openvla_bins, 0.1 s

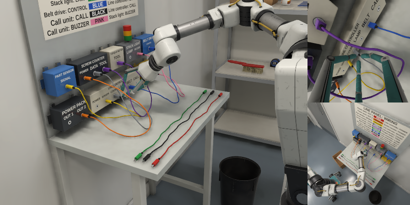R -123 -45 1325, -61 49 61, 61 79 -2, 17, tips 0 -15 199, 13 8 200, -13 7 200. Base. Camera 584, -4 -91 -41

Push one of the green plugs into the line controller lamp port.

142 129 119 128 127 128 25 128 128 128 128 128 128 128 128 128 128 128 128
